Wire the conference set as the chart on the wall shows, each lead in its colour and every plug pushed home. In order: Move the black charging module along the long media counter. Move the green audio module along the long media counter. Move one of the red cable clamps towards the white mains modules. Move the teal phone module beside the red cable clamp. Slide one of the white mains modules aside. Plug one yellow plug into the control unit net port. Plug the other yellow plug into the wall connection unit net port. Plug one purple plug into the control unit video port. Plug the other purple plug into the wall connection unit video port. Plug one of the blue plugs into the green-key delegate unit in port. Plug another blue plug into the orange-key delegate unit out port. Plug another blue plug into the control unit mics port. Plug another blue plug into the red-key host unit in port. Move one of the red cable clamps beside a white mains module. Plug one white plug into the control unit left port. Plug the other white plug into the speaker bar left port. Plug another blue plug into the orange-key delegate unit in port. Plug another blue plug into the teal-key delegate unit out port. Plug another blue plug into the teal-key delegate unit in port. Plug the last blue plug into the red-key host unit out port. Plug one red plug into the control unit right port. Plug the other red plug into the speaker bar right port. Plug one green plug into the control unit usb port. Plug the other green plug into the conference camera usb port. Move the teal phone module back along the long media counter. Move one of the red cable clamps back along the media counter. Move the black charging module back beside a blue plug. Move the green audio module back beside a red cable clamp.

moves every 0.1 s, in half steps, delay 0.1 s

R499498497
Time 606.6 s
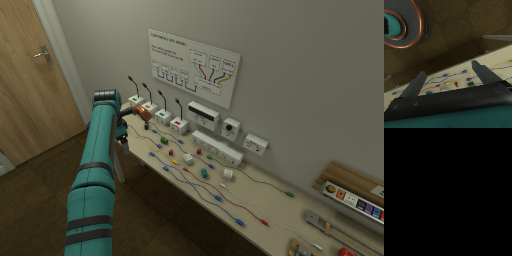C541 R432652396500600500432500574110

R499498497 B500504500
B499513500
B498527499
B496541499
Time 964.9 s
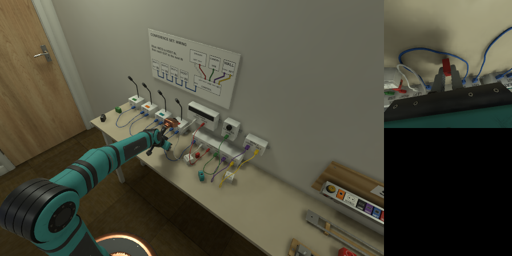C541 R478712453531582549415500553015

R501506498
hold
hold
R501498498500500500500
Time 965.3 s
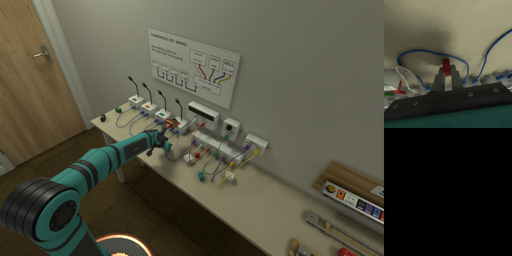C541 R478713453531582549415500553015

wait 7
R499498497500500500515
hold
hold
hold
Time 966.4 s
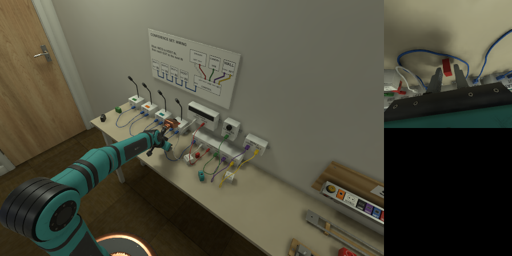C541 R478713453531582549415500553030

R501496498
R499486496
R496472492
R478450495500498500500
R455434502500494500500
R424436522500490500500
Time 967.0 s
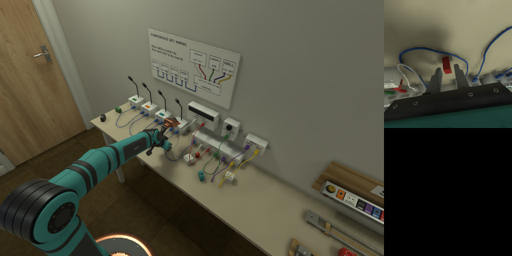C541 R478711453530582549415500553030

R394454541500486500500
R375476561500484500500
R363490571500482500510
R358496576499482502500
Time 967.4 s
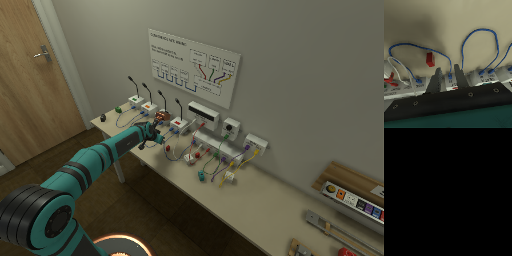C541 R465703457528582550412501548030

R358498576499480502500
R356498575499480502500
R358498576501480503500
R356498575501480503500
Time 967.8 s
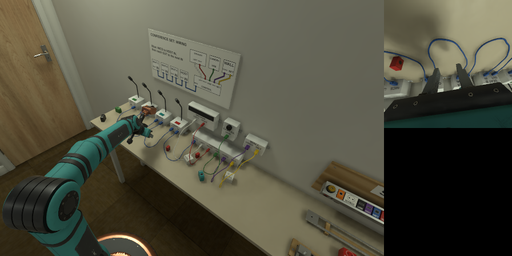C541 R443702469523582552408501539040

R358498576501480503500
R358498576502480501500
R358498576502480501500
R358498576502480501500
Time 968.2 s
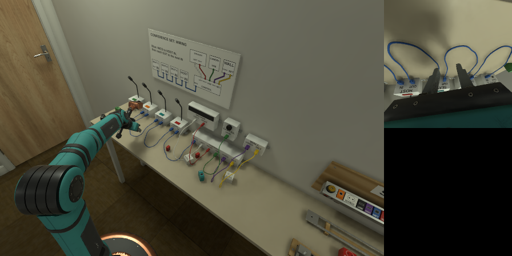C541 R422702481517582554404501529040

R356498575499480502500
R356498575499480502500
R356498575501480503500
R358498576501480503500
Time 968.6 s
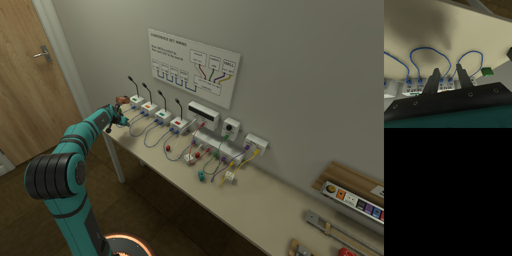C541 R400702492512582556402501520040

R358498576501480503500
R358496576501480503500
R356498573500480500500
R364498570502480501500
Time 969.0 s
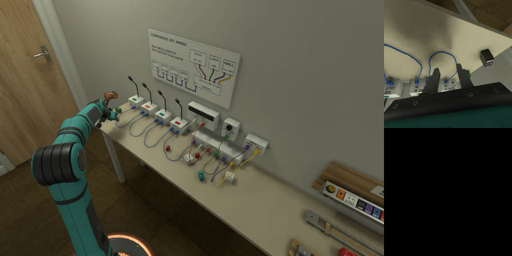C541 R379703504506582556400500510040

R376498565502482501500
R399496553501486503500
R427496537501490503500
R453496523
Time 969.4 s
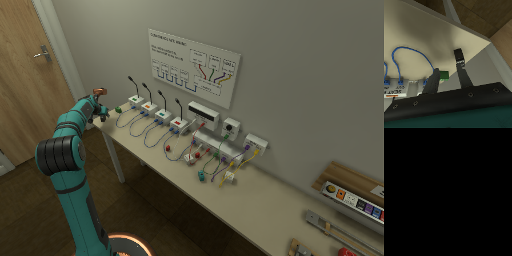C541 R359703515500582557400500500040

R473496512
R486496506500498500500
R491498503500498500500
hold
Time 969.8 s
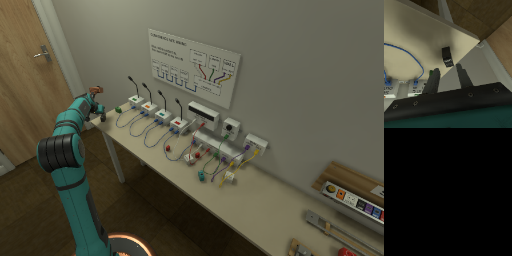C541 R353703518499582557400500498040

hold
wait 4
R502496494
hold
hold
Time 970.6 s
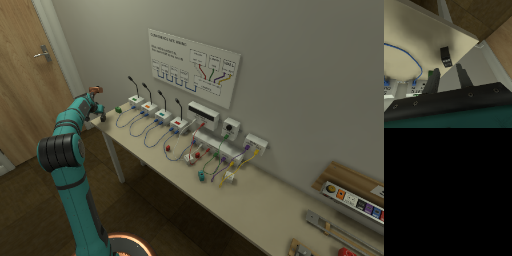C541 R352703518498582557400500497040

R501496496
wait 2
R500508506
R499522516
R500538521502498501500
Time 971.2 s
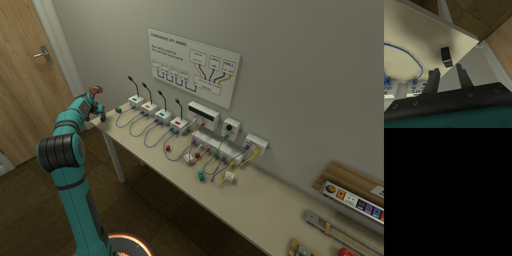C541 R353703518498582557400500497040

R500548521
R500544513
R501538504
R500524500
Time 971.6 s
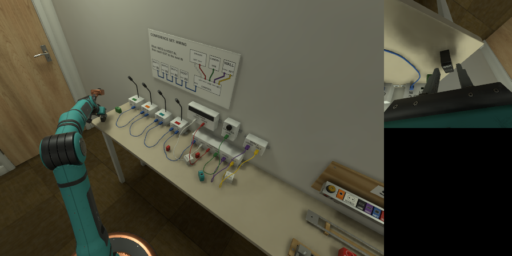C541 R353709521497582557400500496040

R501512498
R501504498
hold
hold
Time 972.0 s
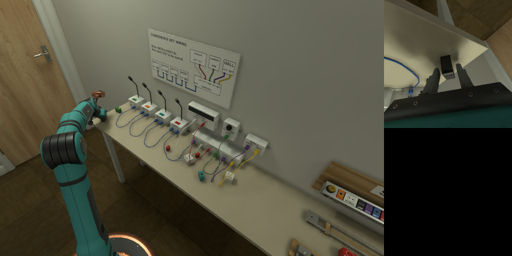C541 R353713522497582557400500496040

R499498497500500500460
hold
hold
R501496498
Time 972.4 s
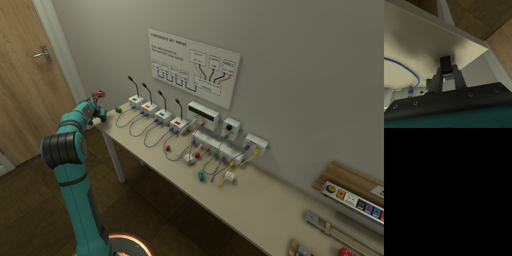C541 R353713522497582557400500496022

R501488496
R501470496
R508448488
R523428476
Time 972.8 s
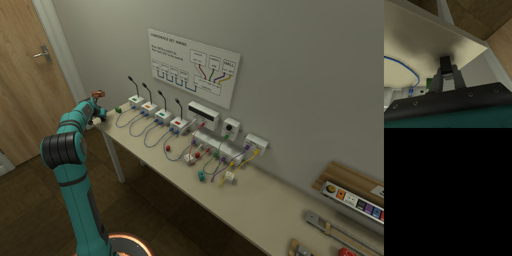C541 R353711521497582557400500496022

R555430467
R595450466500502500500
R628474468
R648490470
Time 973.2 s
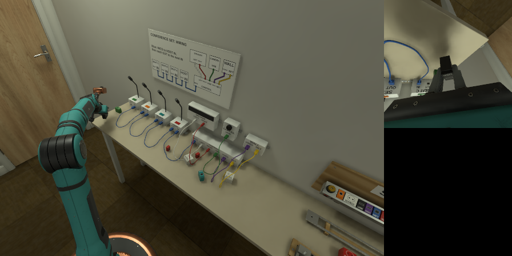C541 R364702517497582557400499497022

R657496471501504498500
R658496471
R657496471501504498500
R657498471
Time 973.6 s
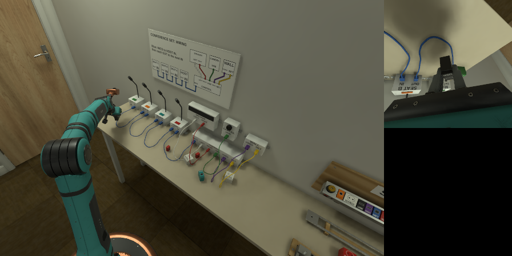C541 R385702514498582558400499498022

R657496471500504500500
R658496471
R658498471
R658498473499504497500
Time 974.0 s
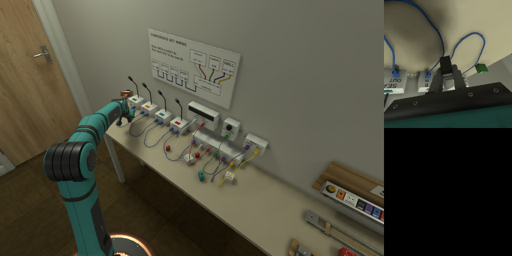C541 R409702510499582558400499499022

R636516483
R599544498
R558558510
R526554511
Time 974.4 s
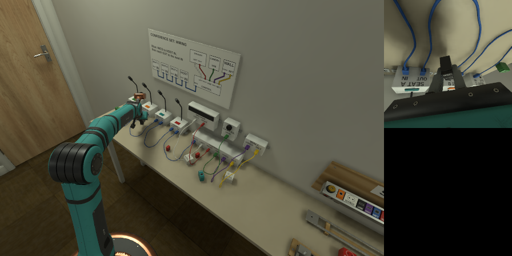C541 R428705508500582557400500500022

R511538506
R503522499502500501500
R501514498
R501510498
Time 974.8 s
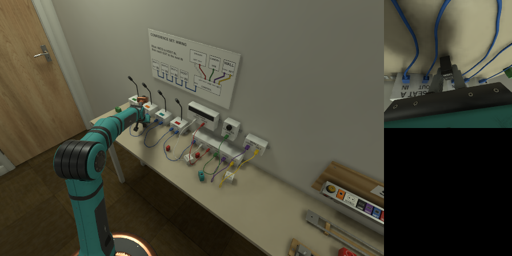C541 R431712509501582557400500501022

hold
hold
hold
R499500497500500500515
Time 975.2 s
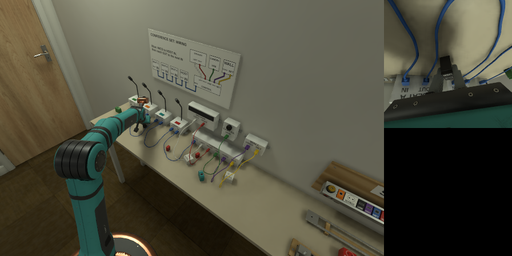C541 R431713509500582557400500501022

hold
hold
hold
R499486496
R501472492
